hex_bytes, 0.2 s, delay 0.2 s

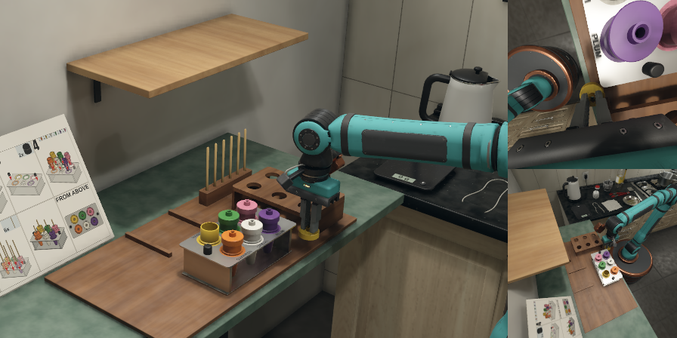R 162 914 1624, 0 100 1, -79 0 61, 13. Camera 1885, 2 43 90, 100 -4 0

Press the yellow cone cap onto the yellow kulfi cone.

9428D761A7FD8087F4F0E
